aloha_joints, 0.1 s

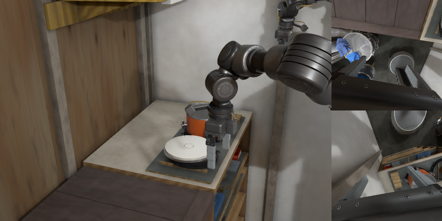R joints -16 141 21 102 -74 47 126, 434 -458 375, 0 0 -100, 0 100 0, 110. L joints -26 134 34 115 -71 34 143, 435 412 293, 0 0 -100, 0 -100 0, 110. Torso joints 691. Camera 133 1279 821, 44 -81 -39, -88 -46 -3
[-0.458, 2.336, 0.589, 2.001, -1.242, 0.595, 2.501, 1.00, -0.279, 2.464, 0.370, 1.774, -1.292, 0.812, 2.198, 1.00, 0.691]

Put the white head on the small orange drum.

[-0.453, 2.321, 0.586, 2.004, -1.240, 0.587, 2.504, 1.00, -0.279, 2.464, 0.370, 1.775, -1.292, 0.812, 2.199, 1.00, 0.691]
